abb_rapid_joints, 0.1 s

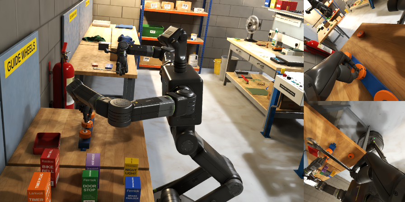R joints 56 100 -44 105 -30 86 -82, 336 -332 225, -1 100 0, 0 0 -100, 0, tips 15 39 123, 17 50 125, 6 45 63, -10 43 56, -22 42 51. L joints 96 31 -88 83 121 -73 -62, 489 55 79, 1 1 -100, 34 94 1, 0, tips 14 -37 124, 16 -59 125, 7 -44 68, -10 -40 60, -21 -39 54. Torso joints 213. Base. Camera 372 1543 782, -12 -92 -36, -99 9 10
T_ROB_R: MoveAbsJ [55.9,100.2,-43.6,105.2,-29.7,86.2,-82.3], vmax, fine, tool0;
T_ROB_R: g_MoveTo 0.0;
T_ROB_R: Set_thumb [15.2,39.5,123.1];
T_ROB_R: Set_index [16.8,50.0,125.1];
T_ROB_R: Set_middle [6.4,44.6,62.9];
T_ROB_R: Set_ring [-10.0,43.0,56.0];
T_ROB_R: Set_little [-22.1,42.1,50.7];
T_ROB_L: MoveAbsJ [96.2,30.9,-87.6,83.0,120.8,-73.1,-62.2], vmax, fine, tool0;
T_ROB_L: g_MoveTo 0.1;
T_ROB_L: Set_thumb [13.9,-36.5,123.8];
T_ROB_L: Set_index [15.7,-59.3,125.0];
T_ROB_L: Set_middle [6.7,-44.0,68.2];
T_ROB_L: Set_ring [-9.7,-39.8,59.8];
T_ROB_L: Set_little [-21.1,-39.4,54.4];
Set_torso [213.5];
Set_base [0.0,0.0,0.0];

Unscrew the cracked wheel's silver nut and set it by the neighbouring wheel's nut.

T_ROB_R: MoveAbsJ [55.8,100.2,-43.6,105.1,-29.7,86.1,-82.4], vmax, fine, tool0;
T_ROB_R: Set_thumb [17.4,69.3,108.2];
T_ROB_R: Set_index [23.1,20.0,108.0];
T_ROB_R: Set_middle [6.5,44.1,63.2];
T_ROB_R: Set_ring [-10.2,42.4,55.9];
T_ROB_R: Set_little [-21.7,42.1,50.5];
T_ROB_L: MoveAbsJ [100.3,37.9,-93.8,96.4,109.9,-54.9,-30.5], vmax, fine, tool0;
T_ROB_L: g_MoveTo 0.0;
T_ROB_L: Set_thumb [16.4,-45.5,120.8];
T_ROB_L: Set_index [16.7,-51.2,122.5];
T_ROB_L: Set_middle [6.7,-44.0,65.2];
T_ROB_L: Set_ring [-9.7,-40.8,56.8];
T_ROB_L: Set_little [-21.1,-40.4,52.4];
Set_base [0.0,-0.1,0.0];
